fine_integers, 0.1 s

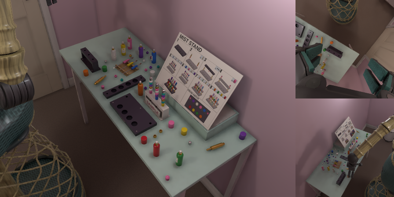R 505 184 1243, 0 0 -100, 0 100 0, 112. Base. Camera -169 -1085 1901, 53 46 -71, 66 -75 0
50533,18447,124329,-9,31414,11,11189,0,0,0

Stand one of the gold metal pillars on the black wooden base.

50547,18447,124358,-9,31415,4,11194,714,-6,-183
